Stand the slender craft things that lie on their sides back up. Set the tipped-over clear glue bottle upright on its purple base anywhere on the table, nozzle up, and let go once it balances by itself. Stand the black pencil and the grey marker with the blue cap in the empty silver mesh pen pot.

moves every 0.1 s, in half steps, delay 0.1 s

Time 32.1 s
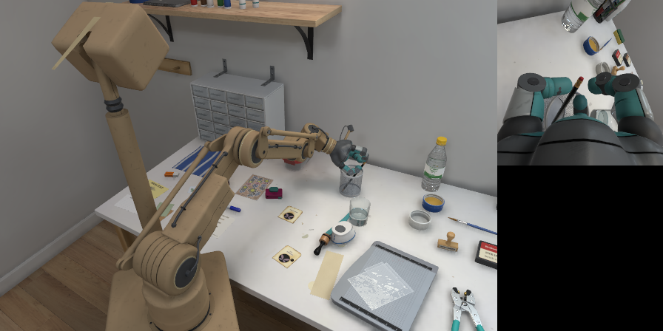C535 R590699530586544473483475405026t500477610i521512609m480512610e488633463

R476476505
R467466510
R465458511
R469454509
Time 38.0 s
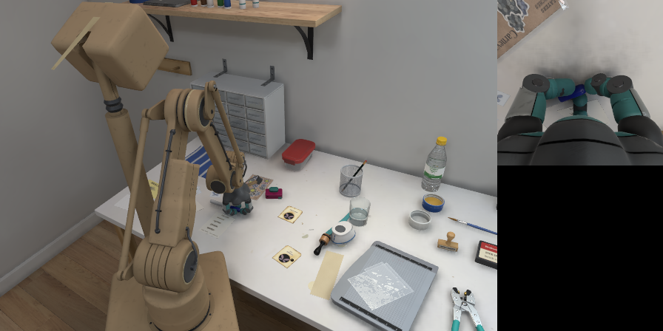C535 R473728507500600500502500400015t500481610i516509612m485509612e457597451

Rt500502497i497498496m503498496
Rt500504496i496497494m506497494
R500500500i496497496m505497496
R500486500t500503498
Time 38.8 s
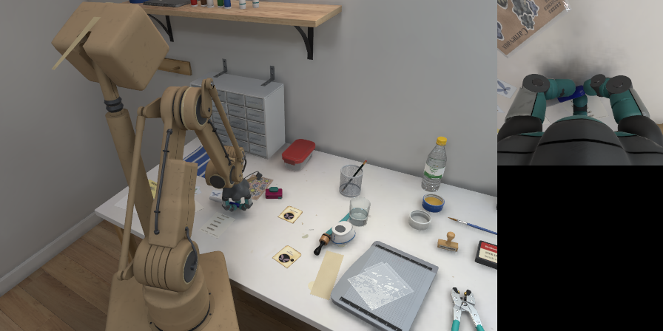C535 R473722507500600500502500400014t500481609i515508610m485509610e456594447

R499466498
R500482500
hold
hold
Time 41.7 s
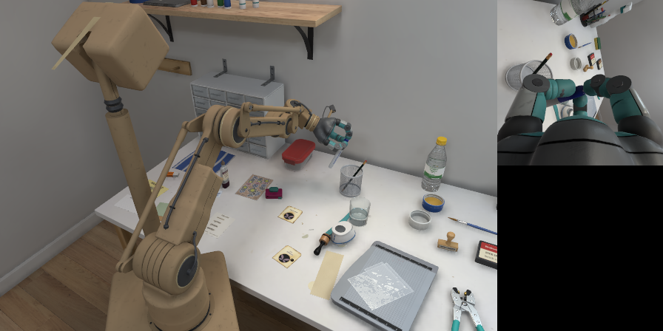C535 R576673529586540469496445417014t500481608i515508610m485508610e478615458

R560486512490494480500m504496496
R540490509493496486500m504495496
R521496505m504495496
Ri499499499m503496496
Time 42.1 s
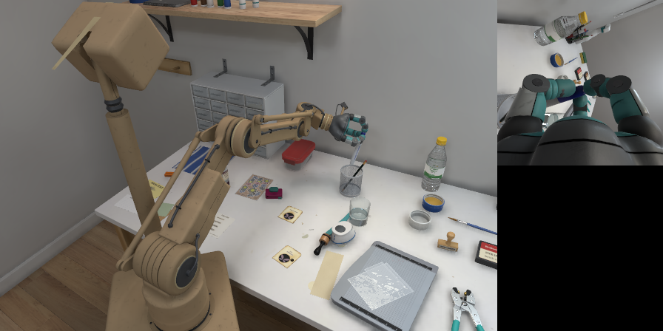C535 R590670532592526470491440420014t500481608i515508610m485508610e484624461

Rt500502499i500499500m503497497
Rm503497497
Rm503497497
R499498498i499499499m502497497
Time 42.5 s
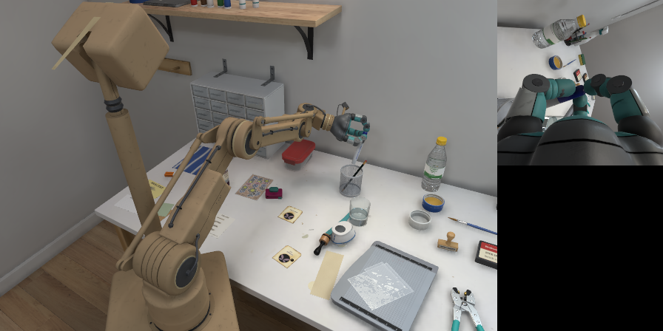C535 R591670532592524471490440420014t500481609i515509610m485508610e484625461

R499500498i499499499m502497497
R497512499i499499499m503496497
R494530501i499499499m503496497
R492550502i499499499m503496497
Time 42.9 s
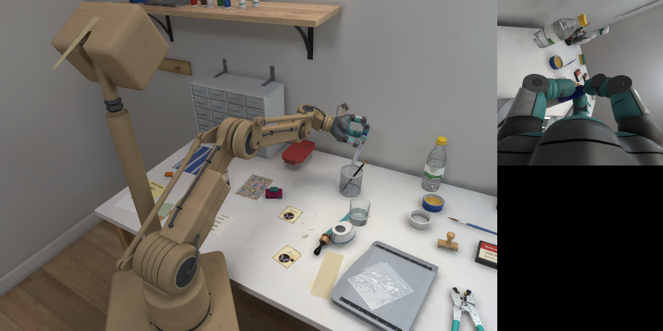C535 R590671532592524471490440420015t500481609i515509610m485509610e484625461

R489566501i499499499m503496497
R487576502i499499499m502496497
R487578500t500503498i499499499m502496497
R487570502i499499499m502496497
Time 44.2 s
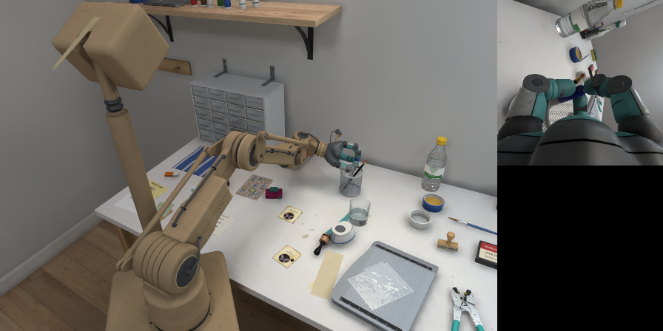C535 R586698532592524471490440420014t500481609i515509610m485509610e486639467

Rt500499500i500500499m500500499
Ri501501499m499501498
Rt500499499i502501498
Rt500499499i502501499m498501498
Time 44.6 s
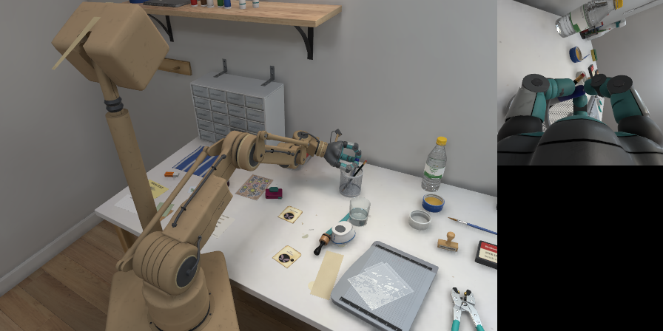C535 R586698532592524471490440420016t500480609i516509610m484509610e486639467

Rt500497500i504502500m497502499
Rt500495500i504502500m495503499
Rt500496500i504502500m496502500
Rt500498500m497502501
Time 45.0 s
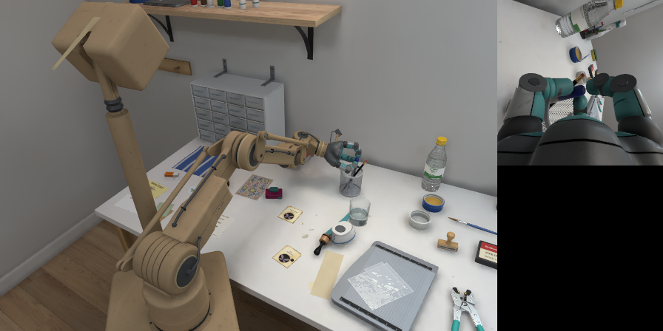C535 R586698532592524471490440420023t500477609i519511609m482511608e486639467

R498496501t500499501i502501501
R487486504
R472474507t500498501i503502501m498501501
R459456512502500504500t500494500i505503500m495503500
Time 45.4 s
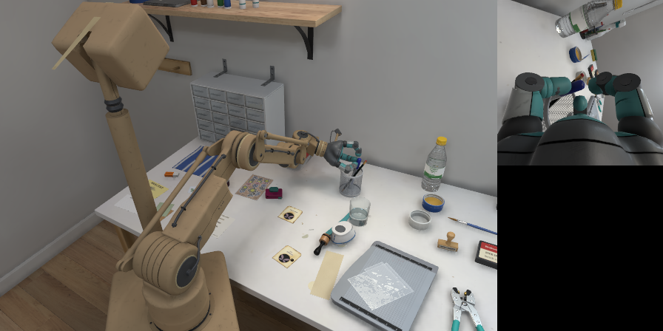C535 R585697533592524471491440420028t500475609i521512609m479512609e485638467

R451440513502500508500t500491500i508505500m492505501
R445422516505500520500t500489503i510506503m490506503
R445410516510500529500t500489506i511506506m489506506
R453410513512500532500t500489508i510506508m489506508
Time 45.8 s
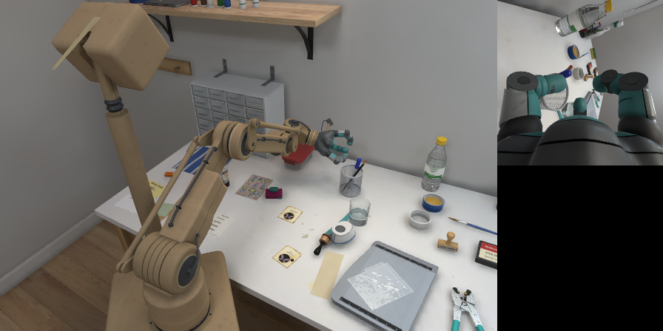C535 R576686536591531471495441419044t500467610i528516610m472516610e480627465

R459420512510500529500t500491506i508505507m491505507
R470442508506500521500
R482462504503500514500
R492480502
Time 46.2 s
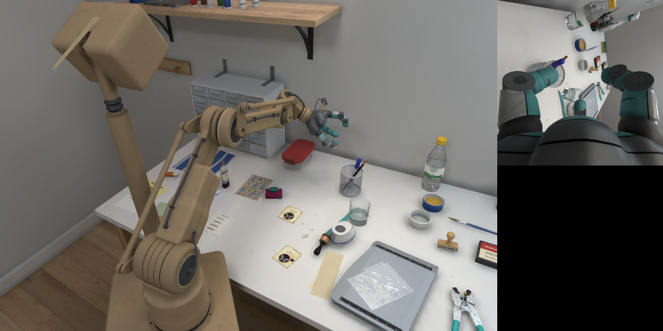C535 R567670538583550474506447415068t500455618i538522618m462522618e475614460

R498492501501500502500
hold
hold
hold
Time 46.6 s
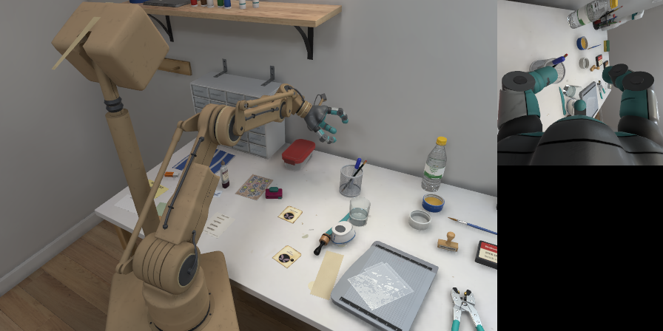C535 R566668539581553475508448415070t500454618i539523619m461523619e474613459

hold
hold
hold
hold
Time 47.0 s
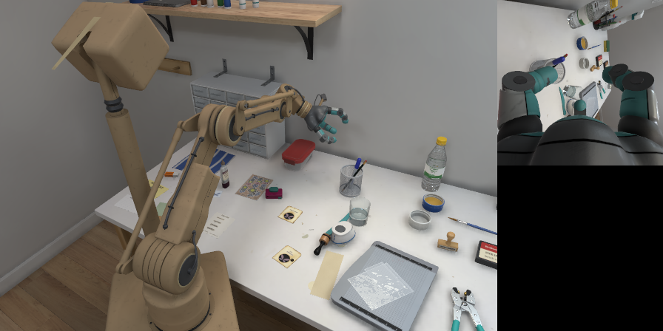C535 R566668539581553475507448415070t500454618i539523619m461523619e474613459

hold
hold
hold
hold
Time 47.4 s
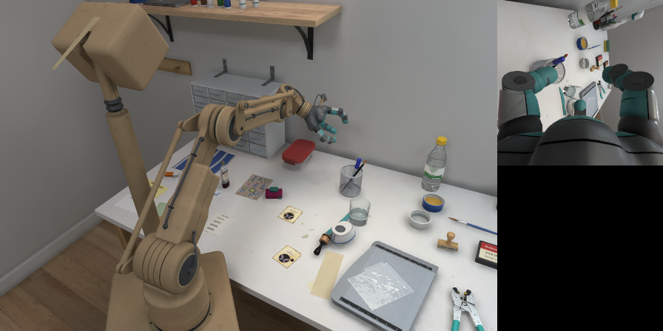C535 R566668539581553475507448415070t500454618i539523619m461523619e474613459

done
